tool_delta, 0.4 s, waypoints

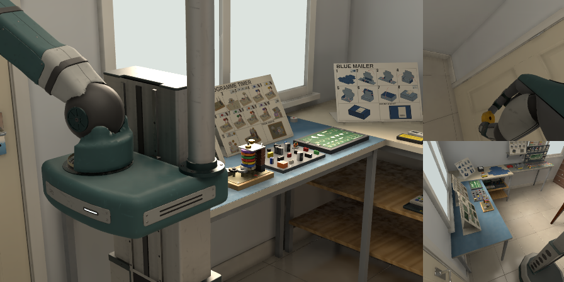R -639 675 1369, 4 98 19, -98 0 21, 8, tips 16 32 124, 15 64 125, 6 45 62. Base. Camera 1625, 0 31 95, 100 1 0

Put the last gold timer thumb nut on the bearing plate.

R498499499500500500492t501507498i501493498m500500500 B463500499
